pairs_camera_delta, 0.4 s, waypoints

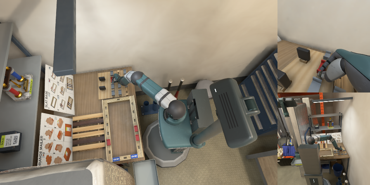R -252 -110 1803, -52 42 74, -10 -89 44, 0, tips 15 37 124, 17 53 125, 7 44 67. Base. Camera 1640, -3 -40 -91

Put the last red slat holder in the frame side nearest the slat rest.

position x=-1 y=-3 z=-28 rotation rx=-0.6 ry=-0.4 rz=+0.2 thumb thumb_x=+1 thumb_y=+3 thumb_z=+0 index index_x=+1 index_y=-3 index_z=-1 middle middle_x=+0 middle_y=+1 middle_z=+0 | base forward=+0 left=+0 turn_left=+0.0
